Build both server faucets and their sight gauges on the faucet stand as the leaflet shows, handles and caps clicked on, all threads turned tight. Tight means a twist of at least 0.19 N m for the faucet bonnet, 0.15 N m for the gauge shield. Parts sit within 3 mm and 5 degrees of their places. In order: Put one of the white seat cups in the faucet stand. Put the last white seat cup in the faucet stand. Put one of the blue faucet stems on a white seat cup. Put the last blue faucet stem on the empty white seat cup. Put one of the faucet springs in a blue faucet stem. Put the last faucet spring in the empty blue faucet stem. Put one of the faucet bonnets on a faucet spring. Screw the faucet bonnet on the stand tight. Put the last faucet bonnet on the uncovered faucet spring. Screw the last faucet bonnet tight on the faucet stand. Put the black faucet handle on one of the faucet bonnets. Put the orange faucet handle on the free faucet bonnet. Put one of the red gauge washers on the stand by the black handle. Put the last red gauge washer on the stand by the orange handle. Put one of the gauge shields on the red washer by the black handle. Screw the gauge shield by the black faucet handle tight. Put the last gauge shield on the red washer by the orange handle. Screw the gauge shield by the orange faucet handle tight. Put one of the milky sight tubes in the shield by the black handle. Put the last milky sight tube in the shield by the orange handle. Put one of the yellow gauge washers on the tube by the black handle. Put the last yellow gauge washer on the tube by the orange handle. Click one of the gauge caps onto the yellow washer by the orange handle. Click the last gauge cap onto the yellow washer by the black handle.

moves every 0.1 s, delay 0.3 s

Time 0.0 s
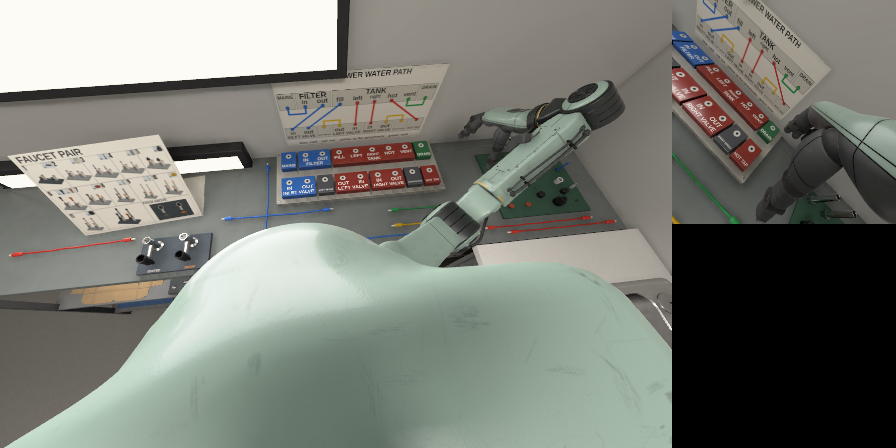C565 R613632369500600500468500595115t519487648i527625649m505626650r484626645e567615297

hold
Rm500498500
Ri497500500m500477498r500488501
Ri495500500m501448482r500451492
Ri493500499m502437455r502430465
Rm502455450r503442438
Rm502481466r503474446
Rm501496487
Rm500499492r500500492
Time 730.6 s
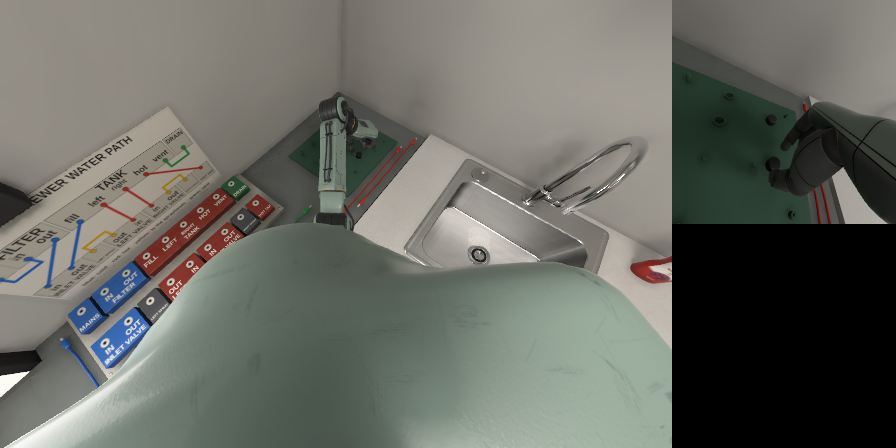C565 R528670405500600500589500545021t520528649i520584650m507552590r487549580e501641307

hold
hold
R501504499500501500500
R502509499
R502511500500501499500
R501510500
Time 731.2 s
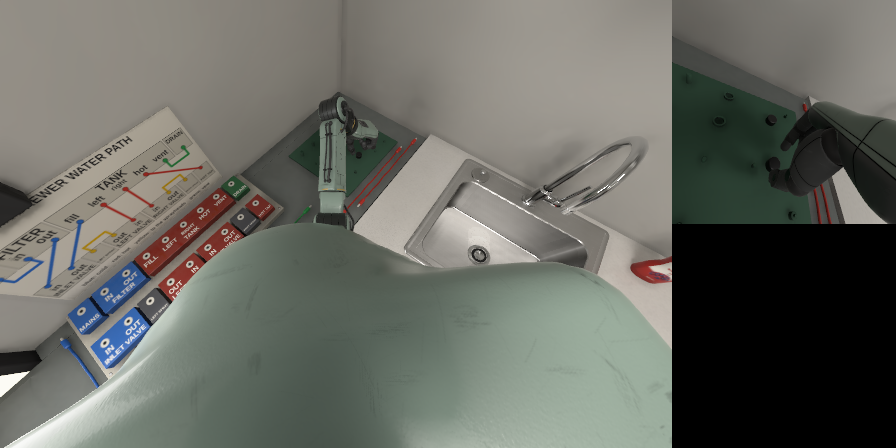C565 R528670405500600500589500545021t520528649i520584650m507552590r487549580e501641306

R499509500
R499507500
hold
hold
Rt500502500i500499500
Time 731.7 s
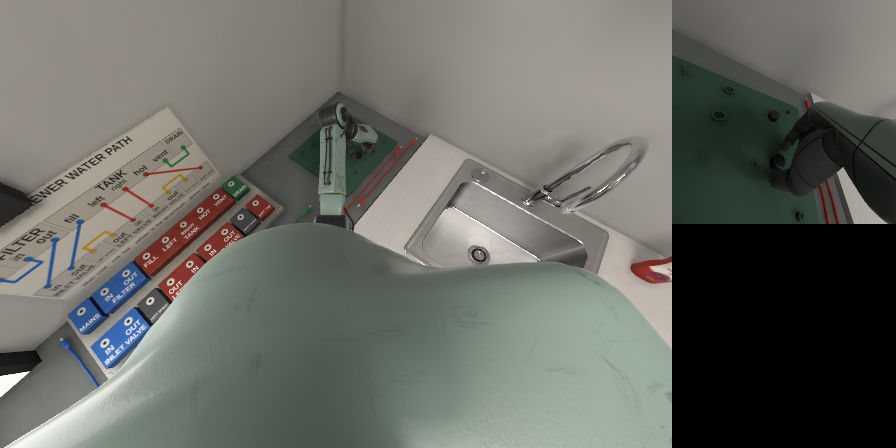C565 R529675405501600500590499544021t520528649i520584650m507552590r487549580e501642305

Rt500505500i500496500
hold
Rt500504500i500495500
Rt500504500i500495500
Rt499504500i500495500
Rt499504500i500495500
Rt500499500i500499500
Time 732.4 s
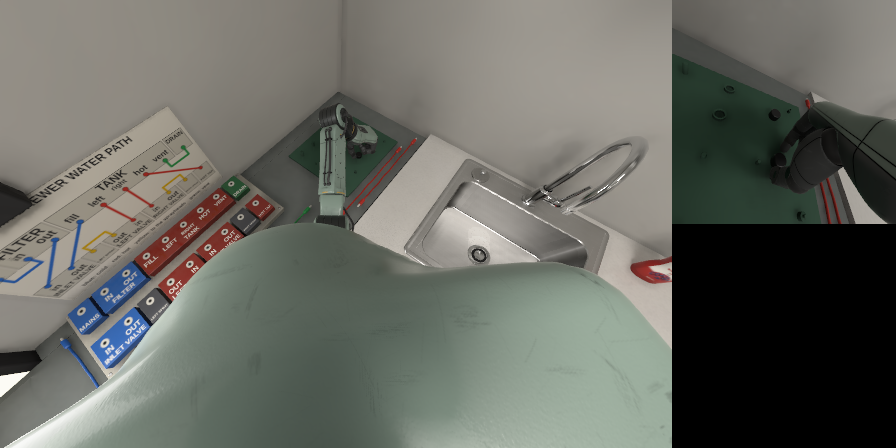C565 R529676405501600500590499544014t520533649i521581650m507552590r487549580e501642305

Rt501504499i501495499m500500499r500500499
Rt501509497i501491497m501499496r500500496
Rt501512497i501489497
Rm500500496r500500496
Rm500500496r500500497
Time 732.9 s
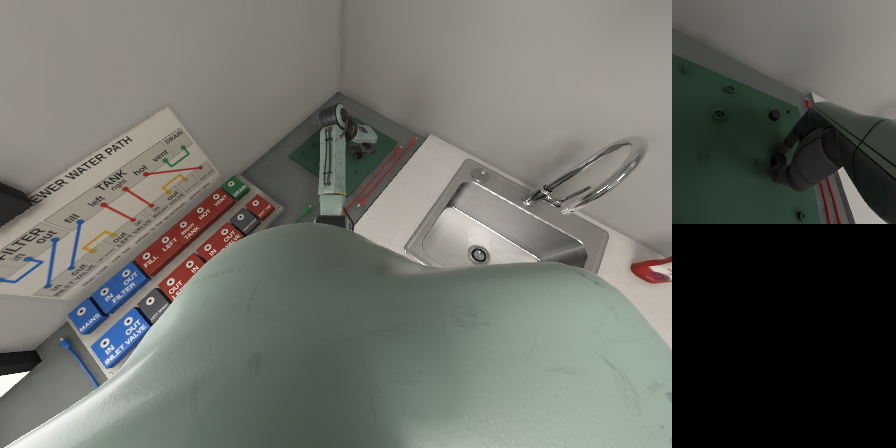C565 R529676405501600500590499544010t519535649i521576650m508552590r487549580e501642305

Rt502511497m500500496r500500497
Rm500500496r500500497
R499499499m500500496r500501497
R492493495500497500500i502489497m500500496r500501497
R482487489501494500500m500500496r500501497
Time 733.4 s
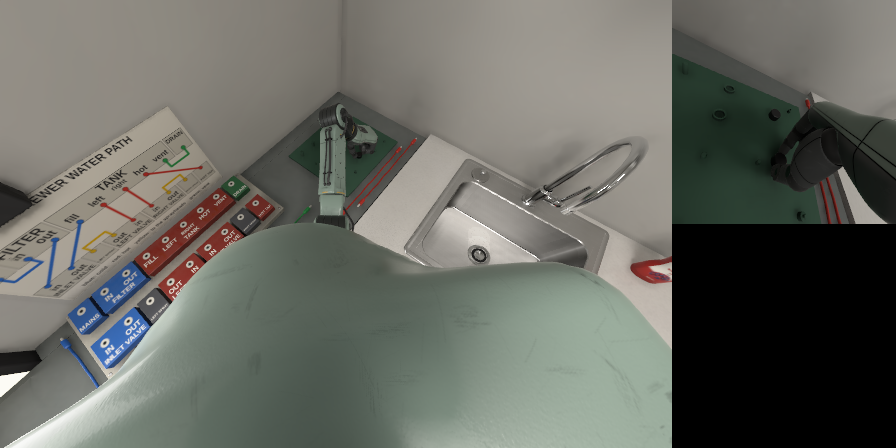C565 R529676405501600500590499544008t519537648i521575650m508552583r487549574e501642305

R469484482502490499500
R458484476503486498500m500501498r499501498
R448482470503482498500
R442480465503479498500
R438479463503478498500m500501500r500501499
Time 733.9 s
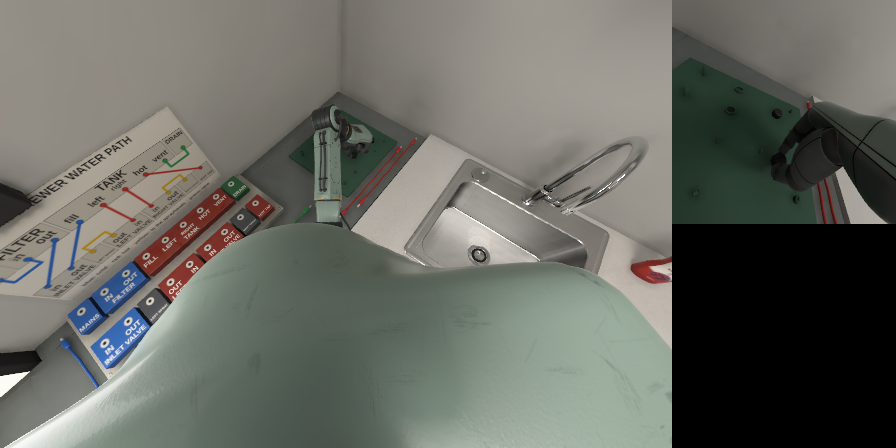C565 R521671401501600502585498552008t520537648i521576650m508552577r487550569e498645300

R437479463504478498500
R437479463504478498500
R437479462503478498500
R437480460503477498500
R438482458503477498500
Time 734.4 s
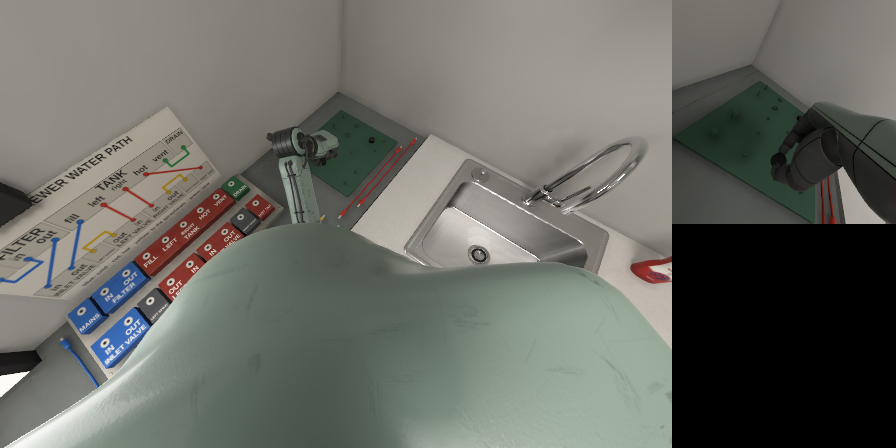C565 R489660383504599511559489580008t520537648i521576650m508554576r486551567e490654281

R439484455503477498500
R441485453503477499500
R443487451503477499500
R444488449503476499500
R446490447501473500500
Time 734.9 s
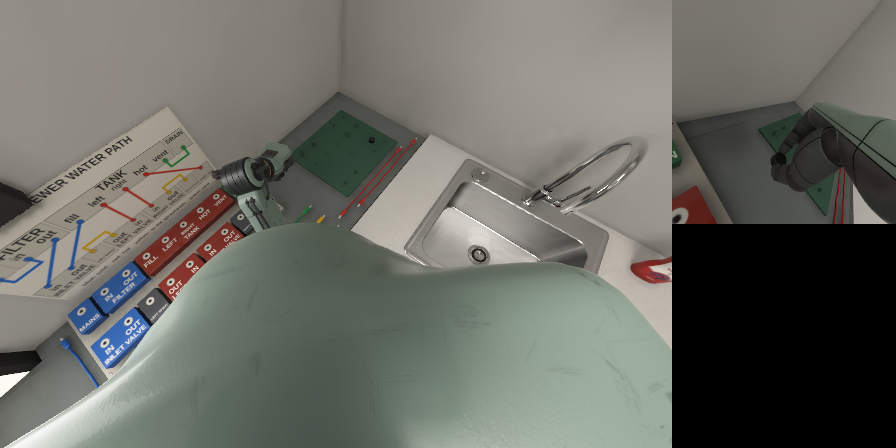C565 R455649361503598520520480596008t520537648i521576650m508554576r486552567e485658267

R447492446499470501500
R449494444499470501500
R451495443499470501500
R452496441498470501500
R453497440498471501500
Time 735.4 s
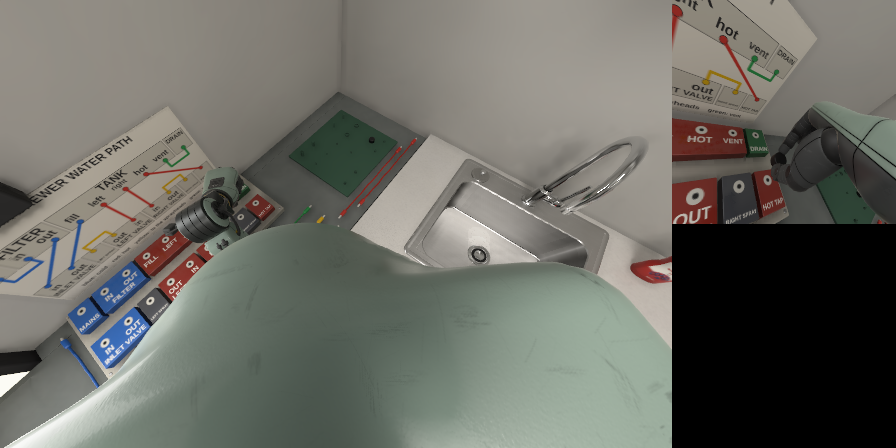C565 R424643333494597524473475593008t520537648i521576650m508554576r486552567e485659257

R455498439499471501500
R457499438499471500500
R458499436499471500500
R459499436498471501500
R460498435498471501500
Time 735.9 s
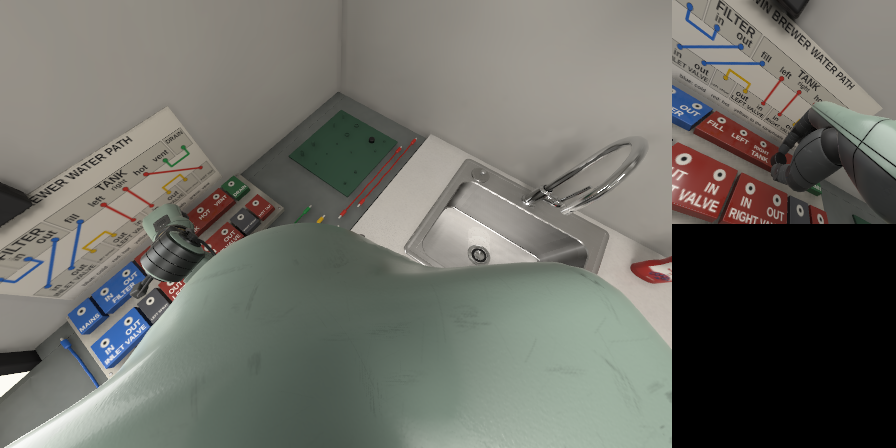C565 R398641301483597518429475565008t520537648i521576650m508554576r486552567e482659253

R462496434499471501500
R463495433499472500500
R464495432499473499500
R466494432500475498500
R467493431501477498500
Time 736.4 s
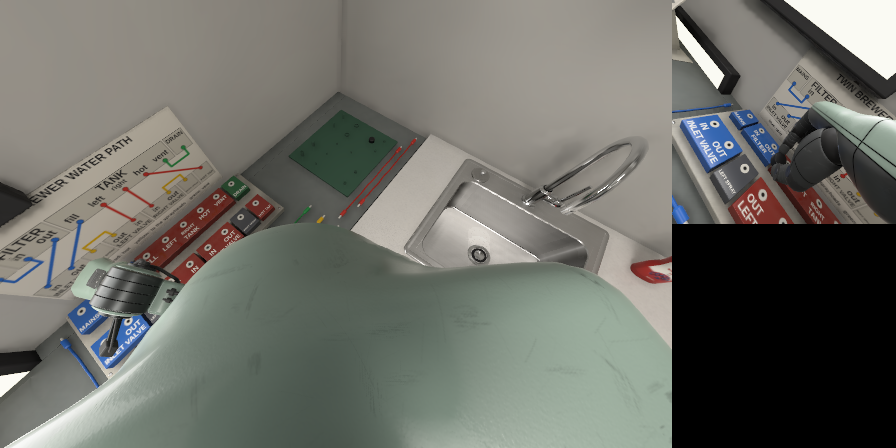C565 R376640265477597506405476519008t520537648i521576650m508554576r486552567e472657250

R469492430501478497500
R470491428501479496500
R472490428501479497500
R473489427501479497500
R475489427501479497500
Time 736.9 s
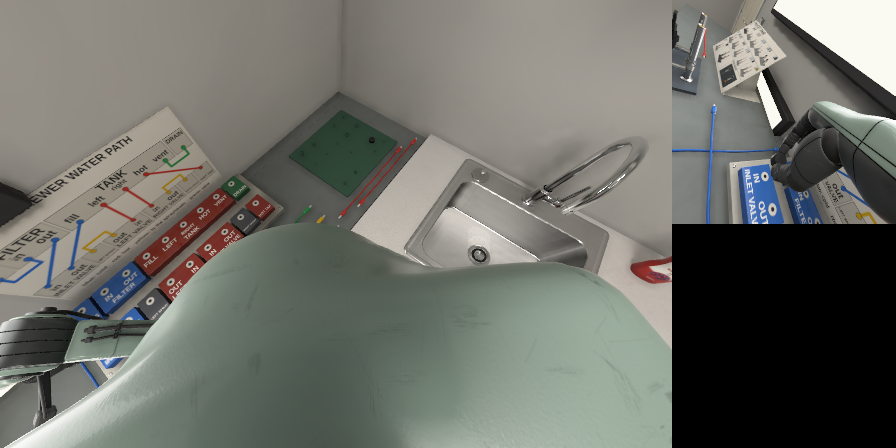C565 R357637228481598499405481475008t520537648i521576650m508554576r486552567e453650243

R476488428501479497500
R478489433501481497500
R480490438501483497500
R483491444501484498500t503510498i501489497
R484491449501485498500
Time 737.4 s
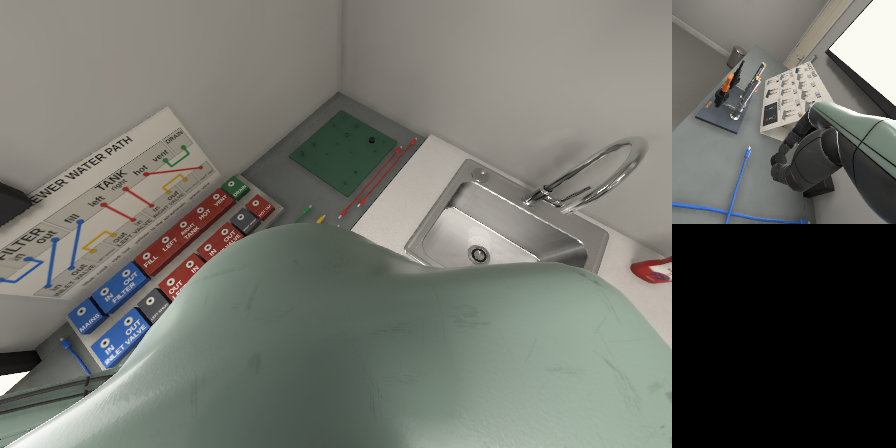C565 R343631188490599497421490439008t520537648i521576650m508554576r486552567e432634228

R485491454501487498500
R487492459500489499500
R488494462500490499500
R490494467500490499500
R491494473500491499500
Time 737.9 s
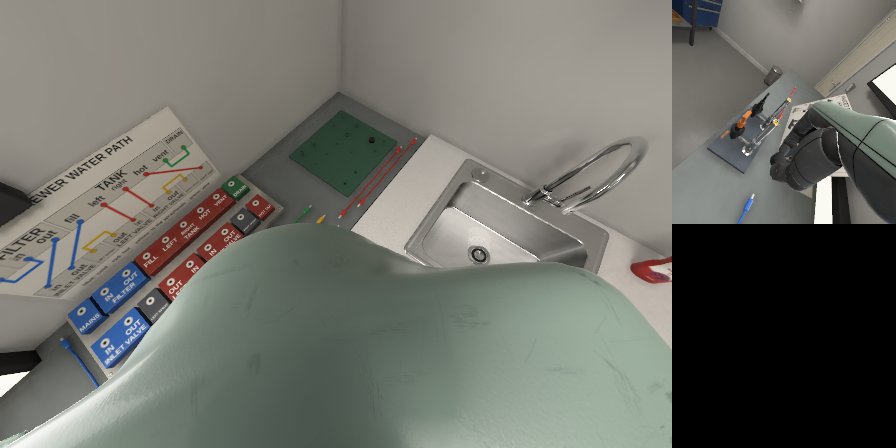C565 R334627159497600499442497418009t521537649i521575650m508554576r486552567e418613214

R492497477500492499500t500511497
R494503482500495500500
R496509489
R498508495
hold
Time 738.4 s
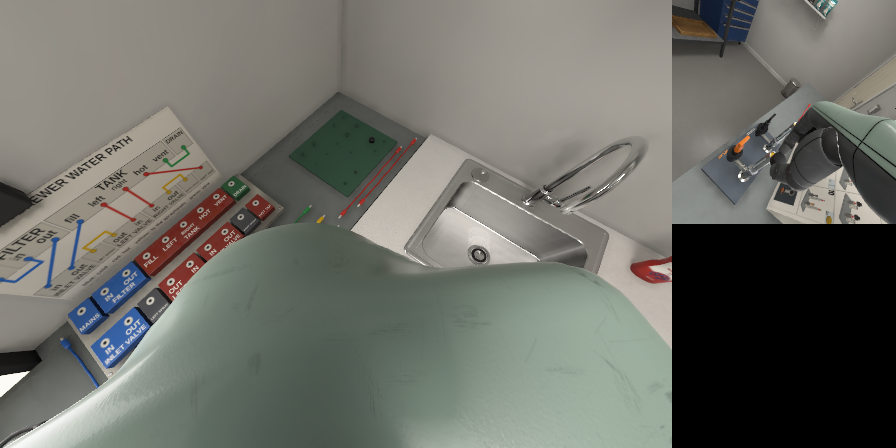C565 R328624142500600500458500409009t521537649i521575650m508554576r486552567e411592205

hold
hold
hold
hold
hold
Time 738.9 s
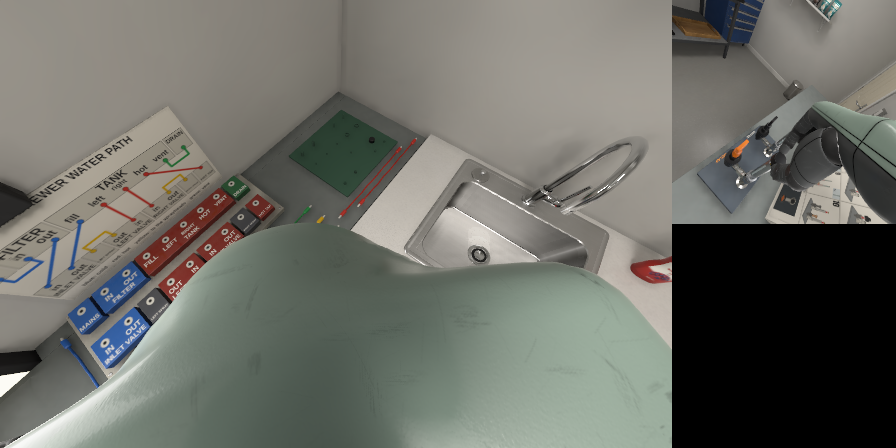C565 R327627138500600500459500409009t520537649i521575650m508554576r486552567e411589204

hold
R500500501499500500500
R501501501498500501500
R501503501497499501500
R501505500
R500506500
R500506500
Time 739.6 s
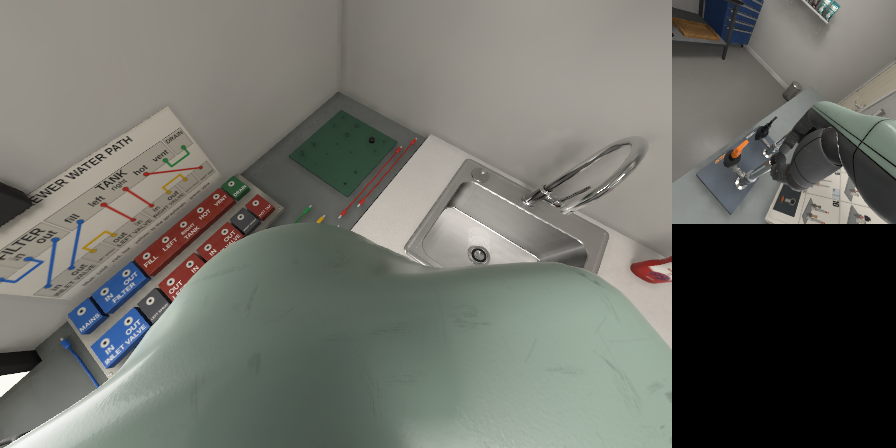C565 R327627139499600498459498409009t520537649i521575650m508554576r486552567e411591205

R500505500
R500503500
hold
hold
Rt500510497
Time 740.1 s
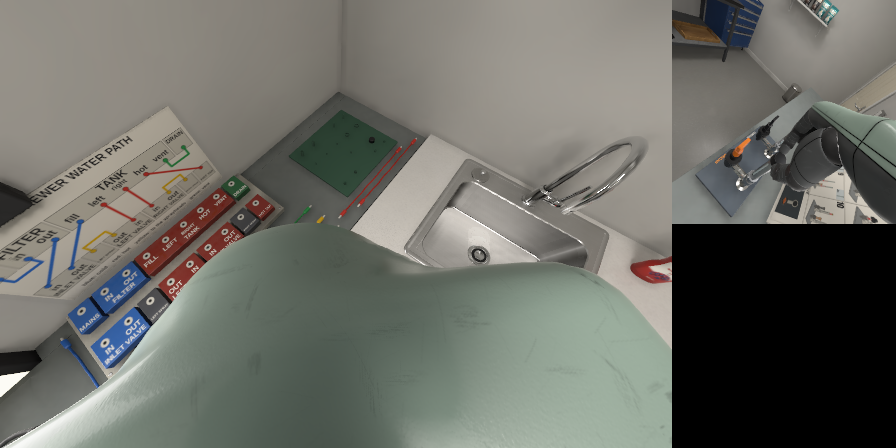C565 R327630139499600497460497408009t520537649i521575650m508554576r486552567e412593205

Rt500505499i501495499
Rt501500500i500501500
Rt500499500
hold
Rt500499500i500501500
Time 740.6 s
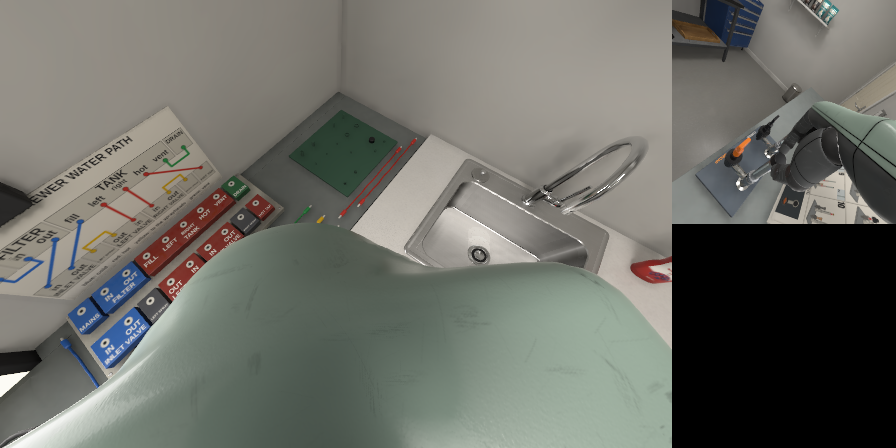C565 R327631139499600497460497408009t520536649i521576650m508554576r486552567e412593205

Rt500499500
Rt500498500i499502500
hold
Ri500501500m500501504r500498505
Rt500499500m500500506r501497508
